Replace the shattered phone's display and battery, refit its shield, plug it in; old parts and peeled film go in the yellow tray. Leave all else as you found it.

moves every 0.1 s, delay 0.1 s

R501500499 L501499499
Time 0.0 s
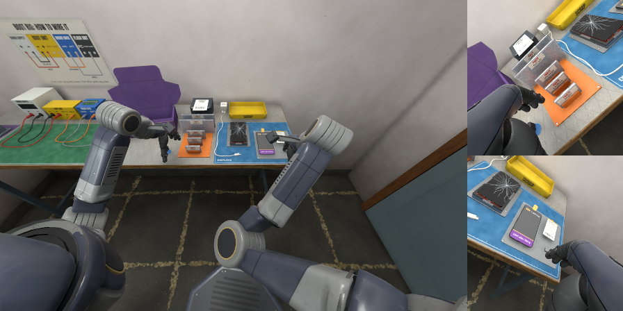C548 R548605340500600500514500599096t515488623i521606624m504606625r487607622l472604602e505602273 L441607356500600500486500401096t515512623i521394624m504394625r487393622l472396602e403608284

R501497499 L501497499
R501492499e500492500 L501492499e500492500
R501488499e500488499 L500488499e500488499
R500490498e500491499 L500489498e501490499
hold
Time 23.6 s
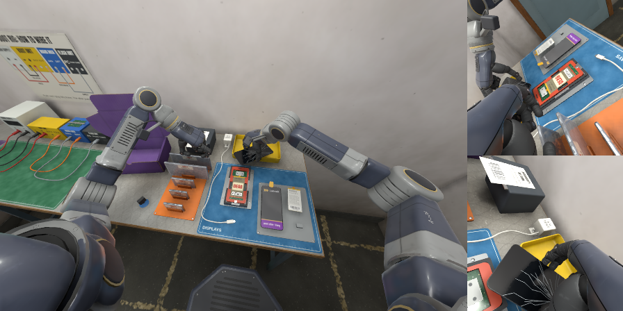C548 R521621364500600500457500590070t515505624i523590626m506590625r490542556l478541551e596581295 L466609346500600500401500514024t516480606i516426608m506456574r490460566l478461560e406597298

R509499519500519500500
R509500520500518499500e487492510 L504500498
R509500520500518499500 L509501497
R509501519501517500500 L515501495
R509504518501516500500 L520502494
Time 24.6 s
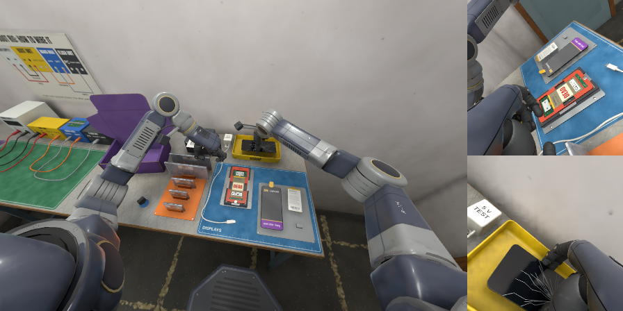C548 R528630383500600499507500600070t515505624i523590626m506590625r490542556l478541551e583581301 L481611343500600500401500514024t516480606i516426608m506456574r490460566l478461560e412599301

R500513499t501516500i500493500m500491499r500501500 L515501495
R500507498t500507500i500497500m500496500 L509501497
Rt500499500i500501500m500501500r500499500
Rt500498500i500502500m500502500r500499500
Rt500498500i500503500m500503500
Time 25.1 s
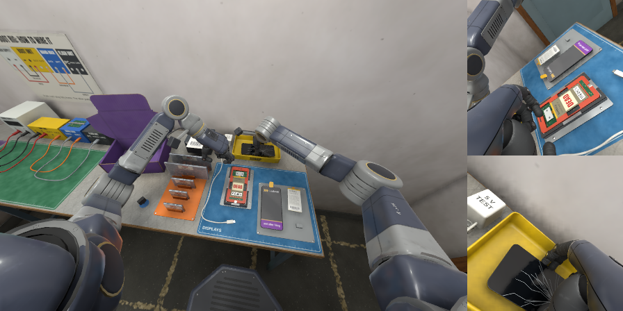C548 R528636384500600500507500600073t515503624i523590625m506590625r490542556l478541551e583583301 L487612341500600500401500514024t516480606i516426608m506456574r490460566l478461560e415600303

Rt500497500i500504500m500504500
Rt500496500i500504500m500506500r500499502l500499502
Rm500506500r500499506l501498505
hold
hold
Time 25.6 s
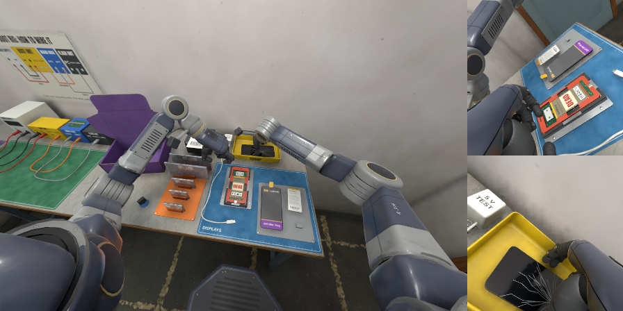C548 R528636384500600500507500600083t515498624i524595625m506597625r490541560l478540554e583583301 L486612341500600500401500514024t516480606i516426608m506456574r490460566l478461560e414600303

Rr500500502l500500502
Rm500499500r500500502
Rl500500502
R501493499r500500502
R501483499r500500502l500500502
R504475496
R508473493 L500499498
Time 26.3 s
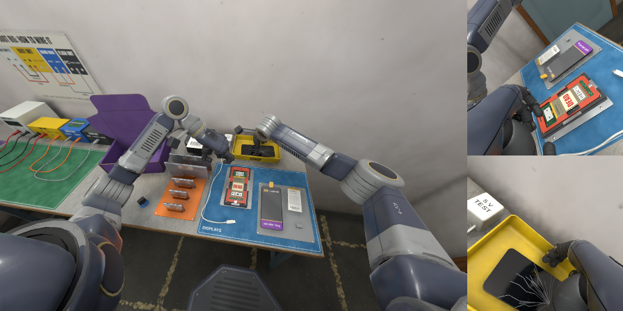C548 R528632384500600500507500600083t515498624i524595625m506597625r490541565l478539558e583582301 L486612341500600500401500514024t516480606i516426608m506456574r490460566l478461560e414600303

R511475491e512488498
R512479489l501500501
R508487492r500499501
R503495496
hold
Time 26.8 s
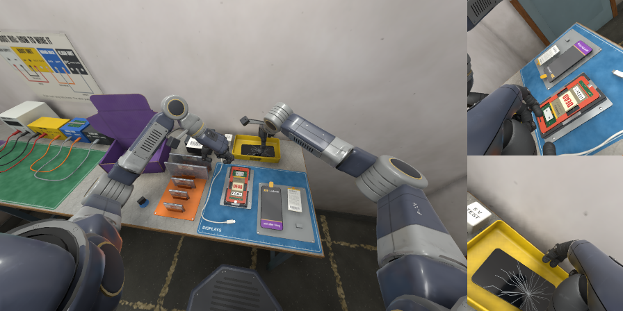C548 R533621380500600500507500600083t515498624i524595625m506597625r490541566l479539560e589577300 L486612341500600500401500514024t516480606i516426608m506456574r490460566l478461560e414600303

hold
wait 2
Rt500499500i500501500m500497500
Rt500497500i497504500m499479495
Rt500494499i494507499m499460480
Rt500492499i493508499m500454458
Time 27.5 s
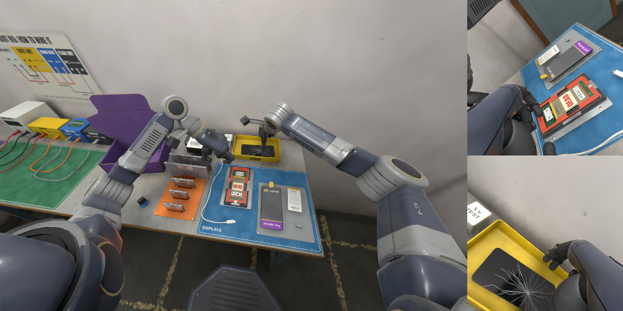C548 R533621380500600500507500600080t515496624i522599625m506583623r491540566l479539560e589577300 L486612341500600500401500514024t516480606i516426608m506456574r490460566l478461560e414600303

Rt500493499i495506499m501469456
Rm501488471
hold
Ri499500500m500500497
Rt500501500i499498500
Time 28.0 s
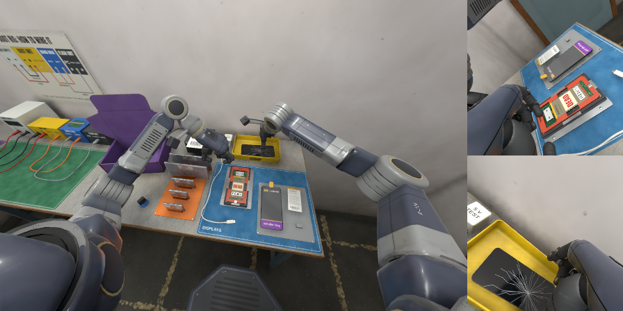C548 R533621380500600500507500600071t515488623i516604624m506544576r491540566l479539560e589577300 L486612341500600500401500514024t516480606i516426608m506456574r490460566l478461560e414600303

R502498494501498499500t500510501i499495501
R504498486501494498500t500511501i500494501
R506498477502489498500t500513500i500488500
R508497470502485498500i500487495
R510497466502483497500t500508496i500488491e529503478
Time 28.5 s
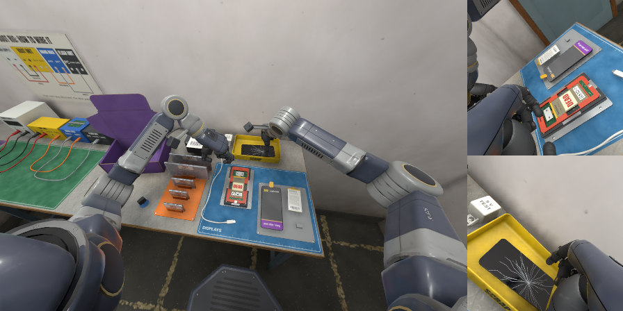C548 R535620373503600503494497600052t515501624i515593625m506544575r491540566l479539560e595578296 L486612341500600500401500514024t516480606i516426608m506456574r490460566l478461560e414600302

R510498465503483496500t500507492i500493491e529500476
R508498465503483496500t500510485i500496492
R506499465502482497500t500506489i500496493
R503501465502482497500t500504492i500497494
R499503465502483496500t500503500i501496498m500500499r500500499l500500499
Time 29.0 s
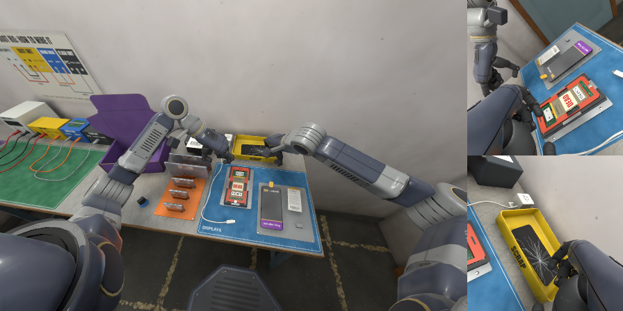C548 R540619355507599510462494592033t515514610i515580611m506544575r491540566l479539560e610580283 L486612341500600500401500514024t516480606i516426608m506456574r490460566l478461560e414600303

R494505465502483496500t500500499i500500499l499500500e513501482
R492506465502482497500t500500499i500500499l500499500e512500482
R491506465502482497500i500501499l500500501e510501483 L507502502
R491506465502483496500r500500501e510501484 L517507505
R490507468503483496500e507500488 L526513507e513498510
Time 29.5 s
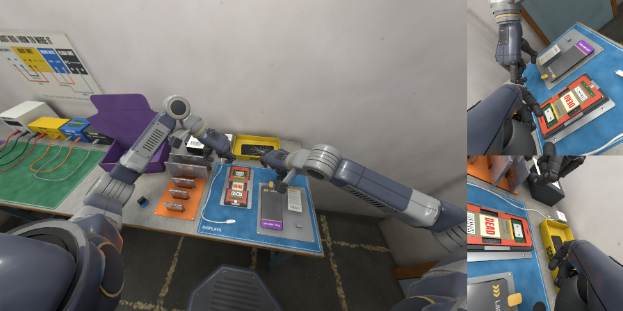C548 R536622336510598518433493574032t516515608i516579609m506544574r491540566l479539560e618581272 L489612342500600500401500514024t516480606i516426608m506456574r490460566l478461560e415600303

R487507472503482497500 L532518508
R482506481502482497500l500500499 L532524507
R476506490502483497500 L529530504
R470507498502483496500 L521531502
R467507503503482496500 L513530500
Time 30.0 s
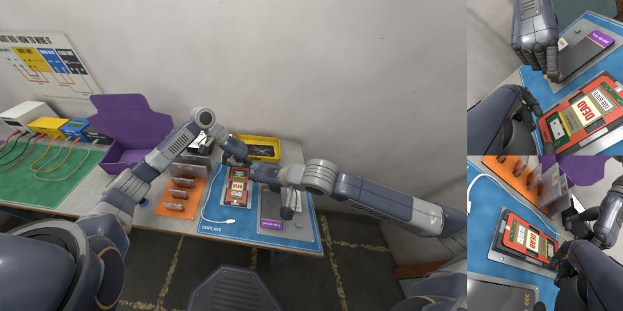C548 R526626326509596526412495547032t516515608i516579609m506544574r491540566l479539559e618581271 L504625346499600500401499514024t516480606i516426608m506456574r490460566l478461560e424601308

R467506506503483497500e480492530 L506524499
R467506506503483497500 L502517498
R471508505502486498500 L500511499
R476510505502489498500 L500507499t500499500i500502500
R483510504502493499500 L500503499t501496500i501505500
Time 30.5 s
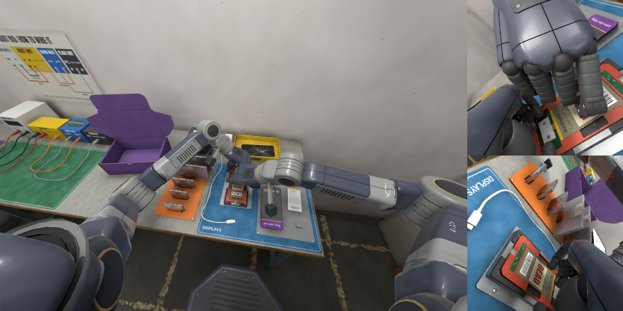C548 R509630329506594533402499519032t516515608i516579609m506544574r491540566l479539559e607578286 L507636346500600500401500514024t516480606i517427607m506456574r490460566l478461560e427606305

R490509503501497500500
R496509502 Lt501495500i501504501
R499509500 Li500505500
R500508499500500500500 Li500505500
R500508499 Lt500502500i500501500
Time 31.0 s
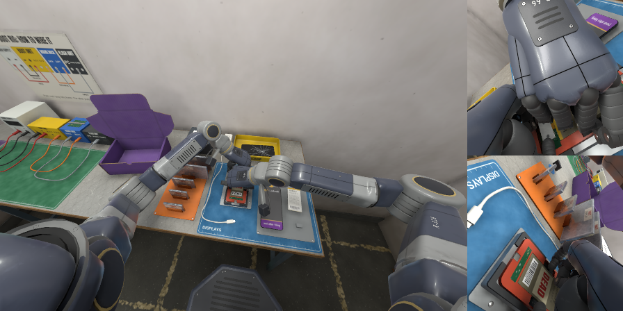C548 R505635331505594535401500514032t515515607i516579609m506544574r491540566l479539559e603581290 L507636346500600501401500514017t517476606i517433608m506456574r490460566l478461560e427607305

R500509499 L500500499t500495498i501507497m500500498r500500498l501500499
R501509499t501499501 L500499499t501488496i502512494m500500497r500500497l501500497
L499496500t502484494i503515492m500500497r500500497
Rt502499502i500501501 L500495499m500500497r500500497l501500497
L500495499t501483493i503517491m500500497r500500497l501500497
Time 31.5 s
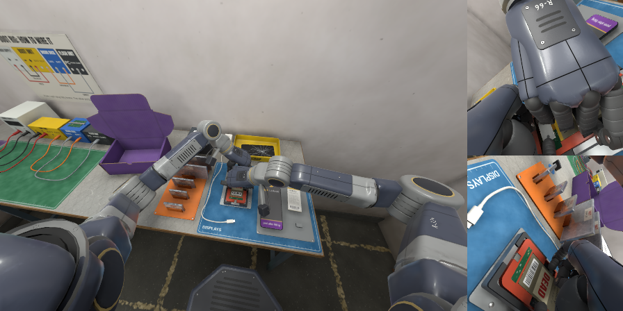C548 R505635331505594535401500515031t514515607i516579608m506544574r491540566l479539559e603582290 L507635347500600500401500514016t517476607i517433608m506456571r490460563l479461557e427606305

Rt503499502 L500495500m500500497r500500497
Rt503498502 L499496501m500500497r500500497l500500498
Lm500500497r500499497l500500498
Rt504498502
Ri500502502 Lm500500497r500499498l500499498
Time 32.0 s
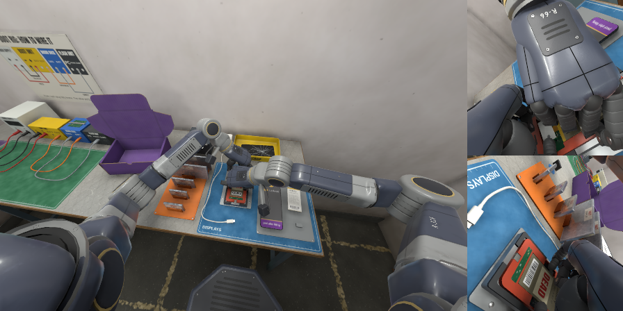C548 R505635331505594535401500515031t514515607i516579608m506544574r491540566l479539559e603582290 L507634347500600501401500514016t518476607i517433608m506456566r490460559l479461553e427606306

Rt504498503
hold
Lm500499498r499499499l500499499
Rt505497503
hold
Lr500498499l500499500
Ri499503501
hold
R501508500498500500500t505497503i499504501 L499497502t500485493i503516493
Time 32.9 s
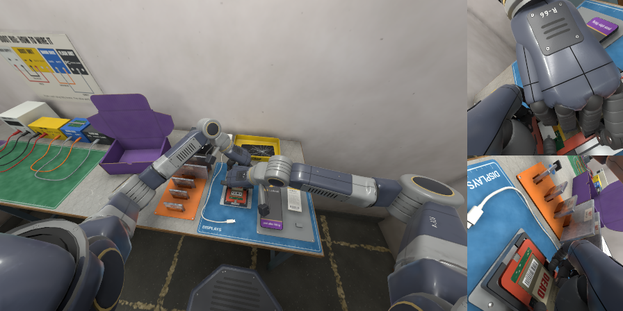C548 R505635331505594535401500514031t515515608i516578609m506544574r491540566l479539559e602581290 L507634347500600500401500514017t518476607i517433608m506455562r490457556l478458551e427606306

R502504500494500501500t506497503 L497487505t499487494i502513494e498490507
R502501501489500502500 L493477509t499489495i502511495e497484510
R502501501486501502500t505497502 L486470511t499491496i502510496e495482510
R502502501484501503500 L479466511t500492496
R501503501483500503500t502497500i500501500 L470467508i502509496
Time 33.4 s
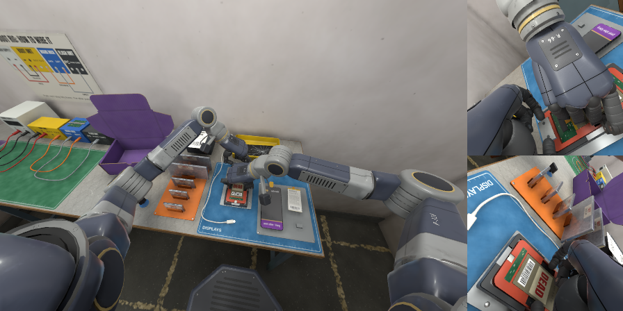C548 R505635331503598518401501514033t518515610i515581610m506544574r491540566l479539559e601579291 L503623351500600500401500514017t517476607i517433609m506455562r490457556l478458551e426600308

R501504500485500503500t500502497i501495498e492506504 L462471505t500493497
R501504499491500502500t498503497i501494498e496504502 L458477500
Rt498504498 L457483495t500494497i501508497
Rt499505499i501496499 L457489488
Rt499506500i500499500 L459493485e477502482
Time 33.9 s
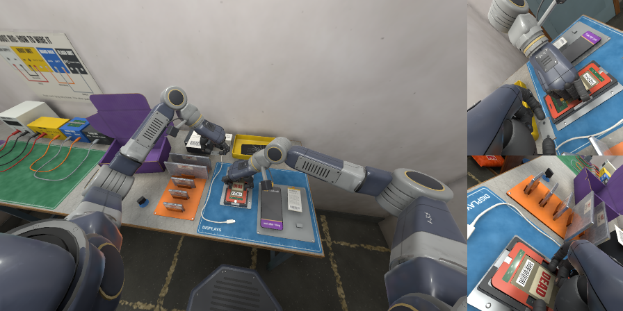C548 R505635331500600501401500514028t517518607i516576608m506544574r491540566l479539559e599580293 L481610351500600501401500514017t517476607i518433609m506455562r490457556l478458551e415595306

Rt500502500 L466496486e481501484
Ri500497499r500501499 L476498488
Rt500504499i501494498m500500497r500500497l500500498 L489499494
Rt500505499i501493498l501500497 L498499498
R501498499m500500497r500500497
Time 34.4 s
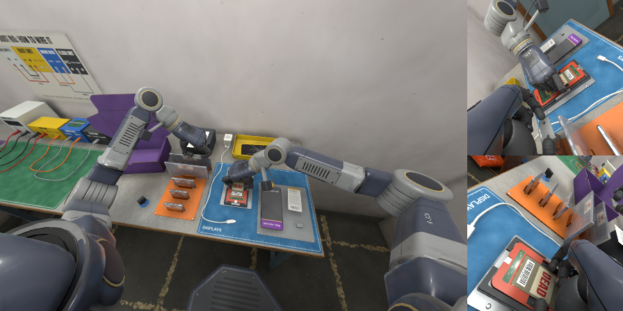C548 R505636331500600500401500514027t517519607i516576608m506544572r491540564l479539558e599581293 L468609346500600501401500514017t517475607i518432609m506455562r490457556l478458551e407597299

R501496499m500500497r500500497l501501497
R500493499m500500497
R500490499m500500497r499500497l500500498
R500487499m500500497r499500497l500500498
R500487499
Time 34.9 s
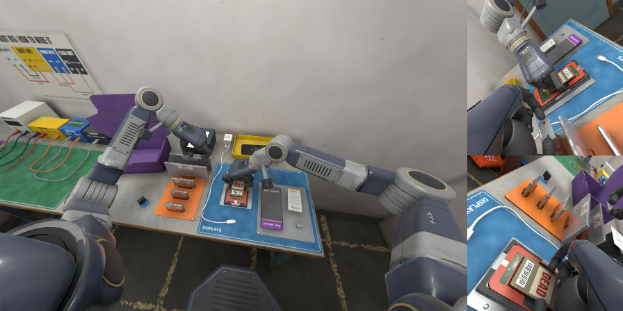C548 R505632331500600501401500514027t516518607i516576608m506544567r490540560l479540554e600579293 L468609346500600500401500514017t517475607i518432609m506455562r490457556l478458551e407597299

R500492499t500506498m500500497r500501497l500501498
hold
Rm500500497l500501498
hold
Rm500501499r500501499l500501499
hold
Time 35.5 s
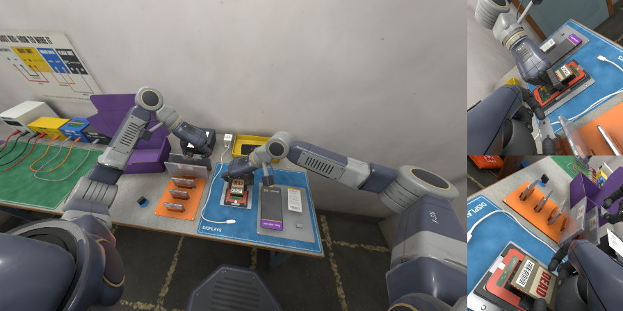C548 R505630331500600501401500514027t517519607i516576608m506545563r490541556l478542551e599578293 L468609346500600500401500514017t517475607i518432609m506455562r490457556l478458551e407597299

hold
Rr500502499
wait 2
R504493506500504500500
R509487515500507500500
R513486525500510500500e501489502
R515488533500513500500e500488503
R516492539500514500500e497493504
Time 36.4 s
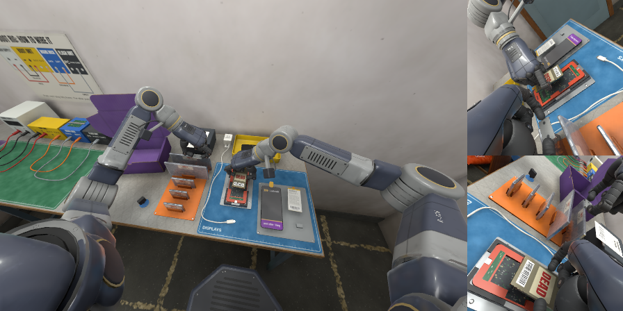C548 R508626338500600500403500523027t517519607i516576608m506545563r490543556l478542551e600575293 L468609346500600500401500514017t517475607i518432609m506455562r490457556l478458551e407597299

R517496542500515500500e494497505
R517499543500515500500e492498506
R517499543501515500500e490496508
R517498543501515500500e487496510
R518499543500514500500e485497510
